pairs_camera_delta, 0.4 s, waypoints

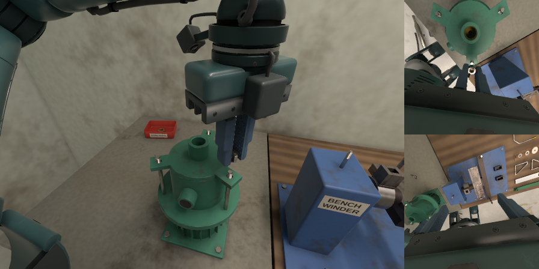R 329 -86 190, 0 82 57, 93 20 -30, 110. L 42 25 245, 0 82 57, 88 -28 39, 16. Base. Head 21 34. Camera 418, 0 -82 -57

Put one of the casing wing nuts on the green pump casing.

R: position x=+0 y=+0 z=+0 | L: position x=+2 y=+19 z=+12 rotation rx=+0.1 ry=+0.0 rz=+0.1 grip=-16 | base forward=+0 left=+0 turn_left=+0.0
